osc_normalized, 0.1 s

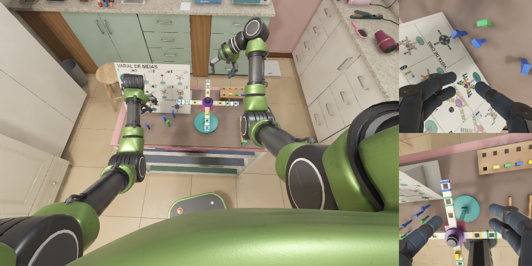R 675 -254 338, 9 12 -99, -29 -95 -15, 65, tips 0 -42 145, 12 41 147, -12 41 147. L 675 128 182, 37 -31 -88, -46 76 -46, 26, tips 0 22 145, 12 -21 147, -12 -21 147. Base. Camera 97 -14 934, 43 -10 -90, -22 -98 0

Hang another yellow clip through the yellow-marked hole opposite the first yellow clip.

[0.000, 0.000, 0.000, 0.000, 0.000, 0.000, -0.04, 0.000, 0.000, 0.000, 0.000, 0.000, 0.000, 0.000, 0.000, 0.000, -0.029, 0.050, -0.026, 0.040, 0.037, -0.100, 0.59, 0.000, 0.000, 0.000, 0.000, 0.000, 0.000, 0.000, 0.000, 0.000, 0.000, 0.000, 0.000]
